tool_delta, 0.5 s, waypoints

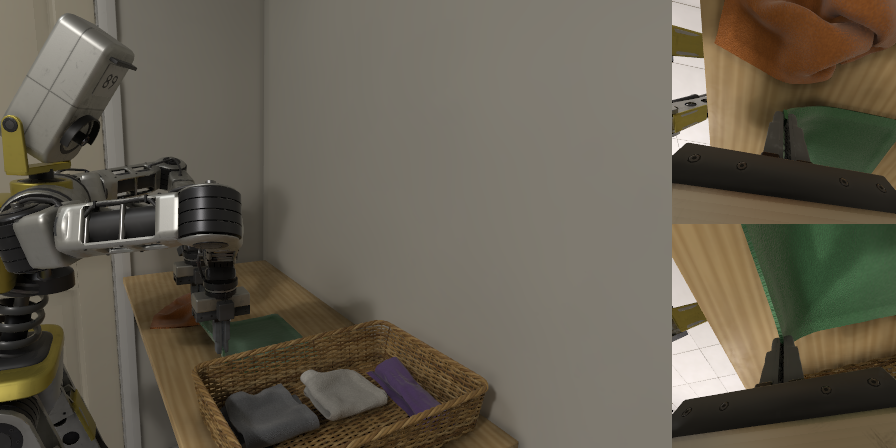R -227 463 881, 0 100 0, 87 0 49, 3. L -338 463 1086, -1 100 0, 87 1 48, 4. Base. Camera 532, 1 21 98, 100 -4 0

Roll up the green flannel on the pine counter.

R499521517528500500498 L499512516528500499498 B500500500
